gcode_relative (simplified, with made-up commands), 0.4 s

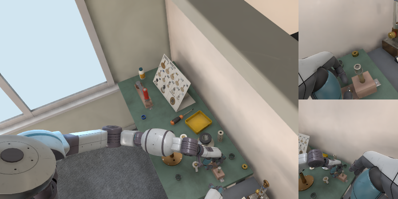R 595 -194 317, -12 46 -88, 97 26 0, 119, tips 21 -14 152, 30 130 154, 6 130 155. L 805 10 27, 0 -21 -98, -100 0 0, 10, tips 24 -36 133, 26 -80 135, 8 -54 93. Camera 399 -511 1438, 15 62 -77, 90 -40 -15

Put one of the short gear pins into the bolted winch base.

T2 G91 G1 X1.4 Y-1.1 Z-15.2
